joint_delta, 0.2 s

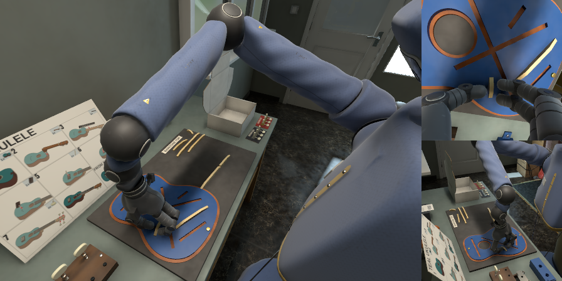R joints 114 -15 -104 98 -70 31 -8, 480 321 27, -16 -12 -98, -84 -51 20, 18, tips 0 -21 158, 15 19 160, -15 19 160. Torso joints 509. Base. Camera 171 483 625, 49 -62 -62, -76 -65 6

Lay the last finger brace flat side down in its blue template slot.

R506503506500496506498501t500500500i500500500m500500500 B500500500
